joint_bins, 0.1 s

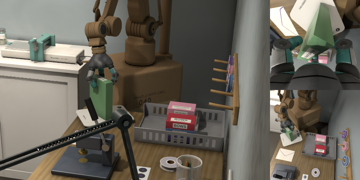R joints 63 18 148 14 84 -159, 266 -345 166, 25 2 -97, -9 100 0, 62, tips 0 -45 119, 34 20 118, -34 20 118. Torso joints 59. Camera 1808 -1233 821, -77 52 -36, 55 83 3

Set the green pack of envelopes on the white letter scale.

130 118 117 128 128 126 168 128 125 128 131 129 128 125 130 128 128
